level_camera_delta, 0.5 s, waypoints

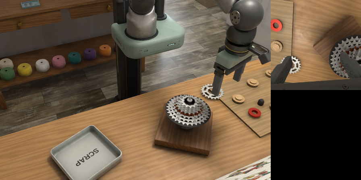R 272 530 625, 0 100 0, -77 0 -64, 93. Base. Camera 711, 0 66 75, 100 0 0

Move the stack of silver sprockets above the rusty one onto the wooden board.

R394505470500517500500
